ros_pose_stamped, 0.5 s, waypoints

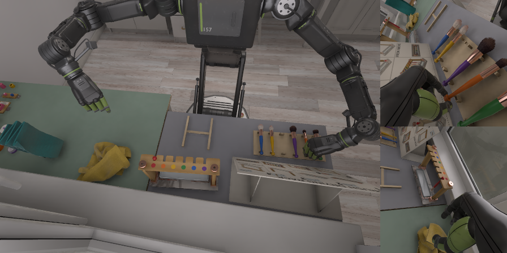R 474 -369 293, 0 0 -100, 62 78 1, 22, tips 15 21 124, 15 72 125, 7 44 74, -10 40 66, -21 39 60. L 435 434 47, 21 1 -98, -7 100 0, 2, tips 15 -35 124, 16 -60 125, 7 -44 67, -10 -40 59, -21 -40 54. Base. Camera 819 71 871, -46 -17 -87, -20 98 -8
right_pose: {position: {x: 0.4737, y: -0.3687, z: 0.2933}, orientation: {x: 0.330, y: 0.944, z: 0.003, w: 0.002}}
right_gripper: {position: 0.0218}
right_thumb: {thumb_x: 0.0151, thumb_y: 0.0211, thumb_z: 0.1240}
right_index: {index_x: 0.0153, index_y: 0.0721, index_z: 0.1253}
right_middle: {middle_x: 0.0065, middle_y: 0.0436, middle_z: 0.0740}
right_ring: {ring_x: -0.0101, ring_y: 0.0402, ring_z: 0.0658}
right_little: {little_x: -0.0212, little_y: 0.0392, little_z: 0.0595}
left_pose: {position: {x: 0.4353, y: 0.4340, z: 0.0467}, orientation: {x: -0.033, y: 0.994, z: 0.002, w: 0.104}}
left_gripper: {position: 0.0017}
left_thumb: {thumb_x: 0.0152, thumb_y: -0.0354, thumb_z: 0.1245}
left_index: {index_x: 0.0156, index_y: -0.0604, index_z: 0.1249}
left_middle: {middle_x: 0.0068, middle_y: -0.0437, middle_z: 0.0666}
left_ring: {ring_x: -0.0095, ring_y: -0.0402, ring_z: 0.0588}
left_little: {little_x: -0.0214, little_y: -0.0402, little_z: 0.0536}
base: {forward: 0.0000, left: 0.0000, turn_left: 0.000}

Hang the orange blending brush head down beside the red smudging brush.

right_pose: {position: {x: 0.4738, y: -0.3686, z: 0.2933}, orientation: {x: 0.330, y: 0.944, z: 0.003, w: 0.002}}
right_gripper: {position: 0.0217}
right_thumb: {thumb_x: 0.0152, thumb_y: 0.0212, thumb_z: 0.1240}
right_index: {index_x: 0.0153, index_y: 0.0726, index_z: 0.1252}
right_middle: {middle_x: 0.0065, middle_y: 0.0439, middle_z: 0.0736}
right_ring: {ring_x: -0.0102, ring_y: 0.0401, ring_z: 0.0658}
right_little: {little_x: -0.0216, little_y: 0.0392, little_z: 0.0597}
left_pose: {position: {x: 0.4191, y: 0.4315, z: 0.0845}, orientation: {x: -0.032, y: 0.957, z: 0.004, w: 0.288}}
left_gripper: {position: 0.0000}
left_thumb: {thumb_x: 0.0161, thumb_y: -0.0437, thumb_z: 0.1216}
left_index: {index_x: 0.0166, index_y: -0.0527, index_z: 0.1222}
left_middle: {middle_x: 0.0068, middle_y: -0.0437, middle_z: 0.0637}
left_ring: {ring_x: -0.0105, ring_y: -0.0415, ring_z: 0.0563}
left_little: {little_x: -0.0214, little_y: -0.0414, little_z: 0.0513}
